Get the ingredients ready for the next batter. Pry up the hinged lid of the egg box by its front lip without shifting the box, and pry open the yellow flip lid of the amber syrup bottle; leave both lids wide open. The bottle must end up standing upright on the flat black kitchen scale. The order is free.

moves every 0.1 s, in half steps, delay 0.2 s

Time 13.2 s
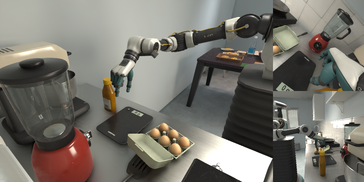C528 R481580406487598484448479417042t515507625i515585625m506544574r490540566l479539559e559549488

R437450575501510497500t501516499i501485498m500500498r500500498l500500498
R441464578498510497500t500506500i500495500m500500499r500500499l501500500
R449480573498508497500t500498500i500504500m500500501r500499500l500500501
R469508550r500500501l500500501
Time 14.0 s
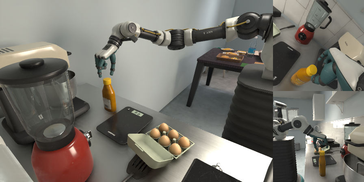C528 R461572430489598485440481422036t515511624i515582625m506544575r490540566l478539560e554544483

R504496500
hold
hold
hold
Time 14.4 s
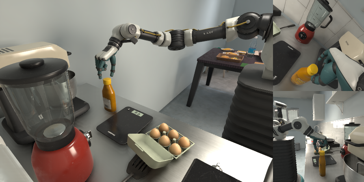C528 R461573430489598485440481422037t515511624i515582625m506544575r490540566l478539560e555545483

R504494500
hold
hold
hold
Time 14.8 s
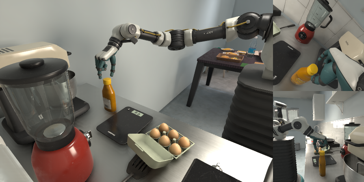C528 R461573430489598485440481422037t515511624i515582625m506544575r490540566l478539560e555544483

R504504500502500499500
R504514500503500498500
R505520497503500498500
R503518498503500498500
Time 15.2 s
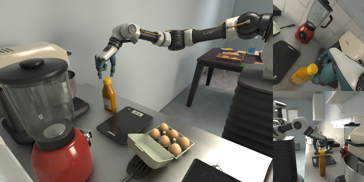C528 R461574430489598486440482422037t515511624i515582625m506544574r490540566l478539560e555545483

R504510500
R504502500502500499500
hold
hold
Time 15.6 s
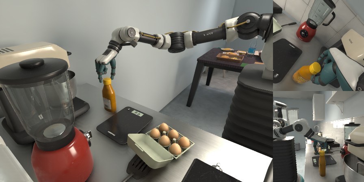C528 R461577430491599488440484422037t515511624i515582625m506544574r490540566l478539560e554547480

Rt500507500i500494500
Rt500513500i500488500
Ri500488500
Rt500501500i500499500
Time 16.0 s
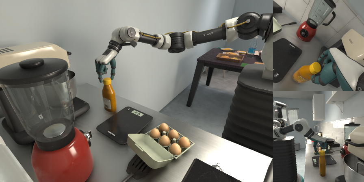C528 R461577430491599488440485422032t515514624i515579625m506544574r490540566l478539560e554547480

Rt501504499i501495499m500500498r500500499l500500499
Rt501510498i501489498m500500497r500500497l501500497
Rt501514497i501487497m500500497
R504490500m500500497r500500497
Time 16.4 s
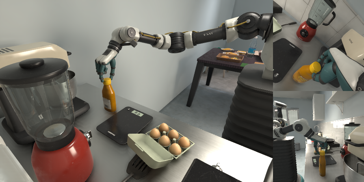C528 R461577430491599488440485422024t515519624i515573625m506544573r490540566l478539559e554547480

R504482500t501515497i502486497m500500497r500500497l501500498
R504474500m500500497l501500498
R504468500m500500497r500500497l500500498
R504464500m500500497r500500497l500500498
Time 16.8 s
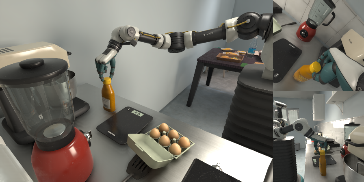C528 R461576430491599488440485422022t515520624i515572625m506544569r490540562l479539556e554547480

R504464500
R504472500m500500497r500501497l500501498
hold
hold
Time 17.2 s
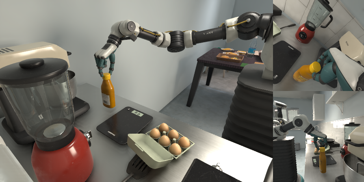C528 R461570430491599488440485422022t515520624i516572625m506544566r490540559l479539553e553546479

Rm500501498r500501499l500501499
hold
R509496492500496500500
R518494478500488500500r499501499l500501499
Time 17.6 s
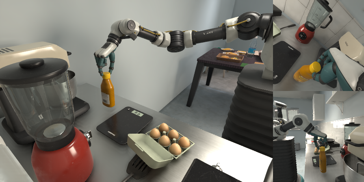C528 R461569430491599488440485422023t515520624i516572625m506545563r490541557l478541552e553546479

R527494462500480500500
R535494448500472500500
R538494441500468500500
R539494439500466500500
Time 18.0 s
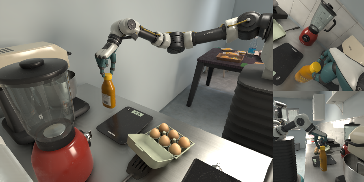C528 R464569425492599487447485416023t515520624i516572625m506545563r490542556l478542551e553547477

R540494438500466500500
R540496438500466500500
R540494440500466500500
R540494440500466500500
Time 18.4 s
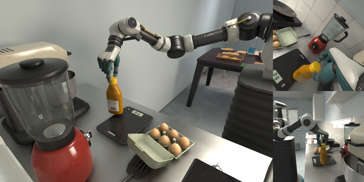C528 R473569411496599486471485405023t515520624i516572625m506545563r490542556l478542551e551551466

R538494441500466500500
R536494447499470498500
R531498457499476498500
R523506471500482500500
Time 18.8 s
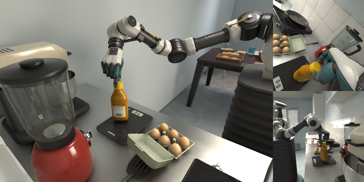C528 R479569400499599485491485402023t515520624i516572625m506545563r490542556l478542551e549553457

R514512485
R508512493498496501500
R504508500
hold
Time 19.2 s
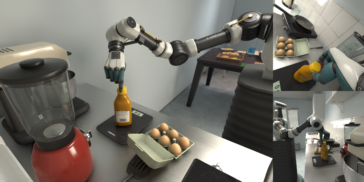C528 R482572395501599485502485401023t515520624i516572625m506545563r490542556l478542551e549554451

hold
hold
hold
hold
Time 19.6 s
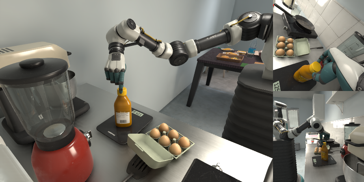C528 R482573394500599484502484401023t515520624i516572625m506545563r490542556l478542551e549554451

R504496502
hold
hold
R505498501
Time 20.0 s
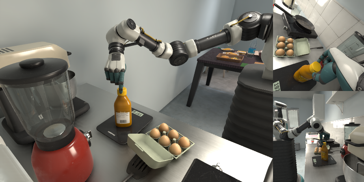C528 R482573395500599484502484401023t515520624i516572625m506545563r490542556l478542551e549554451

hold
hold
R504498500504500500500t503521495i502481495r500501500
R503498498512500500500t503523495i502479495
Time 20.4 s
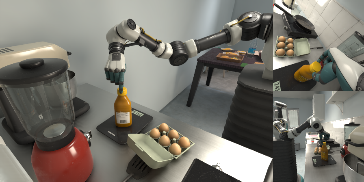C528 R482573395500599484502484401023t515520624i516572625m506545563r490542556l478542551e549554451

R502498496514500501500
R504498495514500501500i502478494
R505498497512500500500
R506498499512500500500
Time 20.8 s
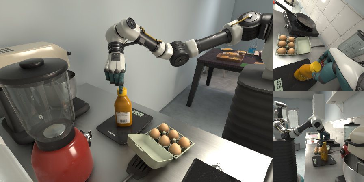C528 R482573394500600492502492400022t516521624i515572625m506545563r490543556l478542551e549554446

R504498500514500501500
R503498498514500501500
R503498498
Rt501524493i504479494
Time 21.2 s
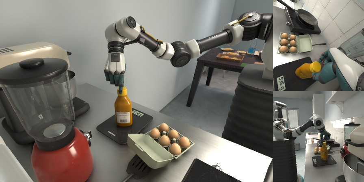C528 R482573394500600501502501400021t516521624i514569625m506545563r490543556l478542551e549553441

Rt501523494
Rt501520494i503484495
Rt502520495
Rt502518495i501486496
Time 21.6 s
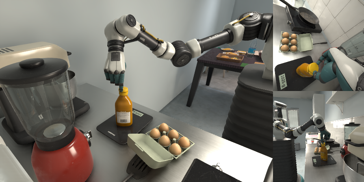C528 R482572395500600502502502400011t514527623i517562623m506545563r490543556l478542551e549552440

Rt502514497i501491498
Rt503511497i501493498
Rt503505499i501498500
Rt503502500i500501501
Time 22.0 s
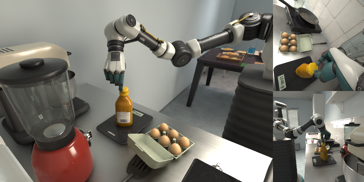C528 R482572394500600502502502400006t513530623i516559623m506545563r490543556l478542551e549552440

Rt503500500i499503501m500500501l501500501
Rt502499501i499503501m500500502r500500502l501499502
Rt502498501i499503501m500500503r500499503l501499503
Rt502497501m500499504r500499504l501499503
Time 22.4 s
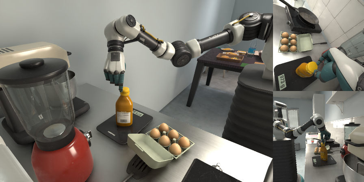C528 R482572395500600502502502400008t513530623i516563624m506545563r490543556l478542552e549552440

Ri500502500m500499504r500499503l500499503
Rt502495501i500504500m500500506r500499504l500499504
Rr500500504
Rt503495501m500501504
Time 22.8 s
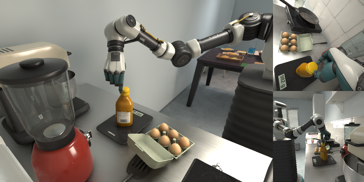C528 R482572395500600502502502400011t513529623i515566625m506543567r490542560l479540555e549552440

Rm500500502r500500502l500500502
Rm500500502
Rt504498501m500500502r500499501
Rr500499501l501499501
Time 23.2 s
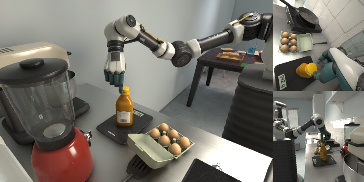C528 R482572395500600502502502400017t514524624i515569625m506544572r490541564l478540558e549552440

Rt504500501
Rr500500501
Rt503502500r500500501
hold
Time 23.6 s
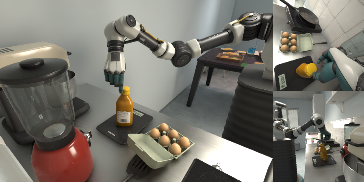C528 R482572395500600502502502400019t515523625i515569625m507544574r490540565l479539560e549552440

Rt502502500
Rt502502500
Rt502502500
Rt502502500
